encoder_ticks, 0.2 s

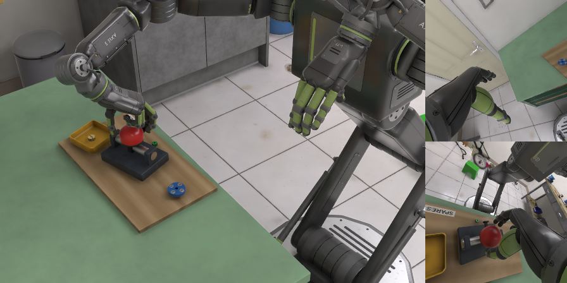R joints 98 35 -111 54 -49 107 46, 497 -280 933, 1 1 -100, -89 45 -1, 65, tips 15 7 124, 24 87 126, 6 87 125, -10 40 66, -21 39 59. L joints 125 54 -76 122 95 -101 68, 379 189 1184, 0 0 -100, -100 0 0, 96, tips 15 12 123, 21 -106 124, 4 -106 125, -13 -107 122, -28 -104 102. Torso joints 382. Base. Camera 1082 762 1847, -48 -60 -63, -76 65 -3
3164,2441,790,2668,1490,3265,2570,65,15,7,124,24,87,126,6,87,125,-10,40,66,-21,39,59,3468,2660,1178,3432,3128,904,2823,96,15,12,123,21,-106,124,4,-106,125,-13,-107,122,-28,-104,102,382,0,0,2048

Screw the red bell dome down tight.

3189,2377,732,2683,1398,3325,2307,65,14,7,125,24,87,125,6,87,125,-10,40,66,-21,39,59,3467,2661,1178,3434,3128,904,2824,96,15,12,123,21,-106,124,4,-106,125,-13,-107,122,-28,-104,102,382,0,0,2048
